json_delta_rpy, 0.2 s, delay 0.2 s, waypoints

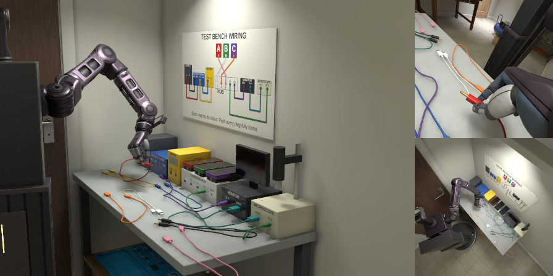R 140 -449 110, -21 -23 -95, -62 78 -5, 1, tips 14 30 105, 13 48 107, 6 38 53, -9 36 47, -18 35 42. Base. Camera -1546 -235 523, 95 -25 -19, -26 -97 0

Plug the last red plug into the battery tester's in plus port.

{"arm": {"position": {"x": 28.6, "y": 4.0, "z": 1.0}, "rotation": {"roll": -0.1, "pitch": -0.4, "yaw": 9.8}, "grip": 0.00, "thumb": {"thumb_x": 0.9, "thumb_y": 12.3, "thumb_z": -4.0}, "index": {"index_x": 2.3, "index_y": -14.4, "index_z": -5.0}, "middle": {"middle_x": 0.0, "middle_y": -1.0, "middle_z": 0.8}, "ring": {"ring_x": -0.2, "ring_y": 0.2, "ring_z": -0.3}, "little": {"little_x": 0.3, "little_y": 0.0, "little_z": 0.0}}, "base": {"forward": 0.4, "left": -0.1, "turn_left": 0.0}}
